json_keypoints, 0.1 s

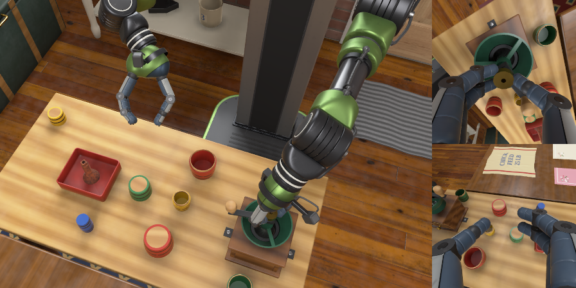R 503 -205 265, 79 21 -57, 26 -97 0, 38, tips 0 -28 145, 12 27 146, -12 27 147. L 598 107 206, 0 0 -100, 85 -53 0, 18, tips 0 20 145, 12 -16 146, -12 -16 146. Base. Camera 927 78 990, -49 -14 -86, -32 95 3
{"right": {"points": [407.9, -230.9, 334.0, 495.2, -177.5, 265.1, 510.3, -233.0, 265.2], "thumb": [0.0, -27.8, 145.2], "index": [11.5, 26.9, 146.2], "middle": [-11.5, 26.7, 146.5]}, "left": {"points": [598.2, 107.6, 326.2, 614.8, 97.2, 206.3, 582.2, 117.5, 206.2], "thumb": [0.0, 19.6, 145.0], "index": [11.5, -16.3, 146.4], "middle": [-11.5, -15.6, 146.5]}, "base": [0.0, 0.0, 0.000]}

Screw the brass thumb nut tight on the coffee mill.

{"right": {"points": [407.8, -230.9, 334.0, 495.1, -177.4, 265.2, 510.2, -233.0, 265.2], "thumb": [0.0, -27.9, 145.2], "index": [11.5, 27.8, 146.2], "middle": [-11.5, 26.6, 146.5]}, "left": {"points": [597.9, 107.5, 326.4, 607.4, 100.5, 206.4, 589.0, 114.7, 206.3], "thumb": [0.0, 14.2, 143.5], "index": [11.5, -11.4, 145.0], "middle": [-11.5, -10.7, 145.1]}, "base": [0.0, 0.1, 0.000]}
